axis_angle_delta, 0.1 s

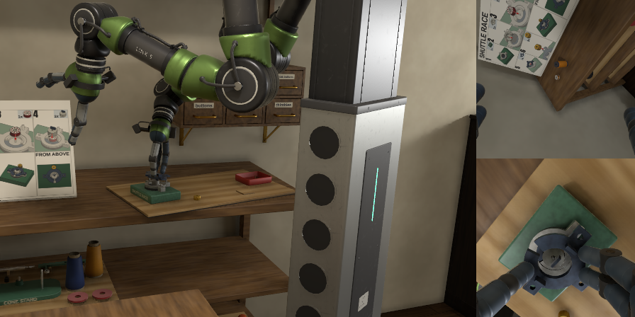R 531 -85 88, 3 8 -100, 50 -86 -6, 42, tips 0 -29 145, 12 30 146, -12 29 147. L 451 300 310, 77 0 -64, -64 0 -77, 126, tips 0 75 145, 12 -74 147, -12 -74 147. Base. Camera -605 1053 512, 58 -78 -23, -80 -60 5

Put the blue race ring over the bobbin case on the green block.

right position: -0.1 -0.1 -0.3; rotation: 0.94 -0.35 -0.06 1.9; gripper: 2.6; thumb: 0.0 1.5 -0.4; index: 0.0 -1.2 -0.3; middle: 0.0 -1.2 -0.3
left position: 0.0 0.0 0.0; index: 0.0 0.0 0.0; middle: 0.0 0.0 0.0
base: 0.0 0.0 0.0
